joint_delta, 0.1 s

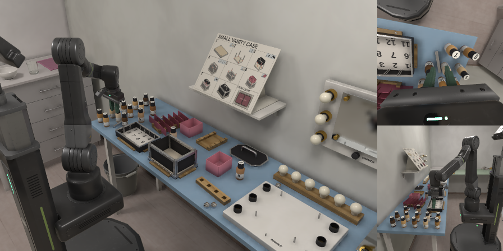R joints -45 18 97 4 53 30, 402 271 105, 9 18 -98, -23 96 16, 23. Torso joints 245. Base. Camera -386 -1127 908, 60 63 -50, 73 -69 0

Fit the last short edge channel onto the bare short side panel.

R499507506502487494500 B500500500
